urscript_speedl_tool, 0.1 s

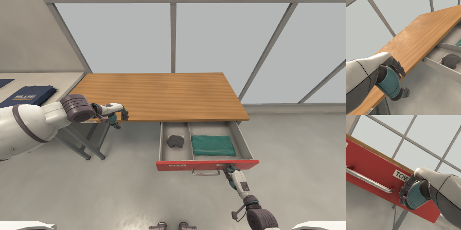R 334 773 209, -10 79 60, 0 -60 80, 0, tips 20 49 151, 31 65 154, 6 60 153. L -294 524 405, 1 100 0, -29 1 -96, 40, tips 21 -27 153, 30 -88 155, 6 -88 154. Base. Head 0 49. Camera 1499, 0 75 66, 100 0 0

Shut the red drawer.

speedl(in_tool([-0.010, 0.145, 0.107, 0.00, 0.00, 0.00]), a=5) # right
rq_move(254) # right
set_thumb([0.000, 0.000, 0.000]) # right
set_index([0.000, 0.000, 0.000]) # right
set_middle([0.000, 0.000, 0.000]) # right
speedl(in_tool([0.000, 0.000, 0.000, 0.00, 0.00, 0.00]), a=5) # left
rq_move(168) # left
set_thumb([0.000, 0.000, 0.000]) # left
set_index([0.000, 0.000, 0.000]) # left
set_middle([0.000, 0.000, 0.000]) # left
set_base([0.000, 0.000, 0.00])
set_head([0.00, 0.00])
